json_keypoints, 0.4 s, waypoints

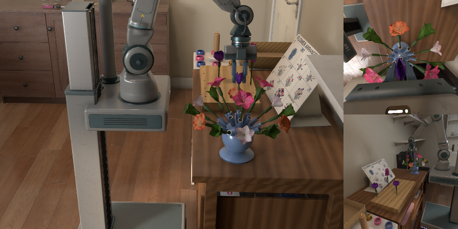R 428 -80 264, 0 -23 -97, 100 0 0, 24. Base. Camera 242 -1600 889, -3 89 -45, 100 4 0
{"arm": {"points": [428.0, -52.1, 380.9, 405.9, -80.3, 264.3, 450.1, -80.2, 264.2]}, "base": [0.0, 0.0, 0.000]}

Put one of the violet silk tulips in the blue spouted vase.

{"arm": {"points": [427.4, -57.0, 371.3, 410.0, -85.3, 254.7, 445.4, -85.2, 254.7]}}
